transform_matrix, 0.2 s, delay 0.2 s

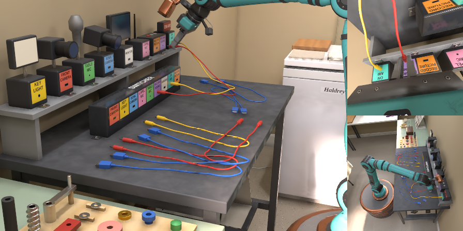R 789 -285 163, 60 -3 -80, 4 100 0, 10. Camera 211 1380 463, 31 -89 -32, -94 -33 1
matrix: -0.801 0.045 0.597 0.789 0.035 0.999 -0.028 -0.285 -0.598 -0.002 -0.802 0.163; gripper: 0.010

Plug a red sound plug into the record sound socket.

matrix: -0.789 0.044 0.613 0.795 0.037 0.999 -0.024 -0.285 -0.613 0.004 -0.790 0.161; gripper: 0.000
